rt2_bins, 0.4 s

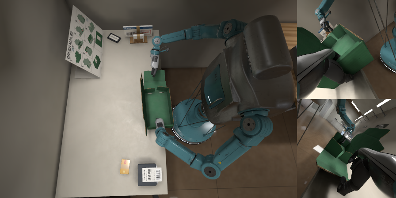R 435 -215 61, 7 34 -94, 16 92 35, 33, tips 15 14 108, 16 79 108, 6 44 74. L 409 158 15, 1 1 -100, -13 99 1, 14, tips 14 -28 125, 20 -54 123, 5 -60 123. Base. Camera 520 364 1218, -3 -32 -95, -100 2 3

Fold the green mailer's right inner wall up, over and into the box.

0 127 134 137 132 129 124 175 129 130 128 128 128 128 128 128 128 128 128 125 128 128 128 255 128 128 128 128 128 128 128 128 128 128 128 128
